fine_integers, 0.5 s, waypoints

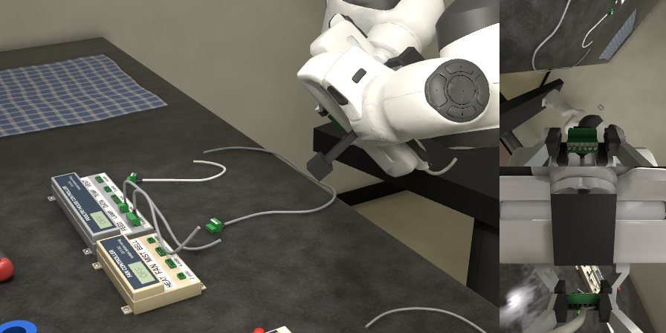R 680 91 221, 89 24 -39, 45 -52 73, 29. L 704 96 210, -26 -86 -45, 46 -52 73, 43. Camera 1434 773 598, -58 -70 -42, -76 65 -2
67997,9141,22083,19672,13002,14857,2932,70402,9627,20974,20535,3451,-5712,4319

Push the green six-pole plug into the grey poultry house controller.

68821,6164,22547,19891,12717,14888,128,71537,13823,21839,22131,3468,-3917,4319
